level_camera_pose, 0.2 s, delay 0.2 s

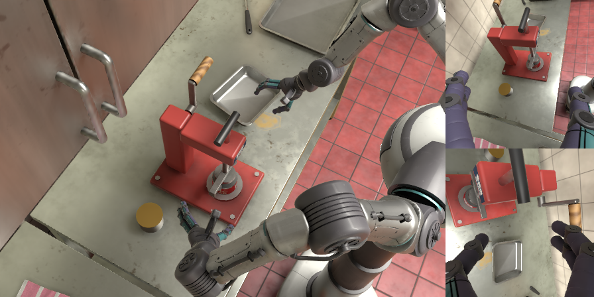R 123 975 669, -66 75 6, -65 -60 46, 55, tips 0 -34 96, 8 33 97, -8 33 97. L -17 868 329, 3 63 78, 91 30 -28, 83, tips 0 50 96, 8 -49 97, -8 -49 97. Camera 1403, 1 88 48, 100 -2 0
R531744417434575506435440546055t500500500i500500500m500500500 L496717332503563578591530472083t500500500i500500500m500500500

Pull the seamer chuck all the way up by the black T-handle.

R520748411441579519431439539058t500498500i500502500m500502500
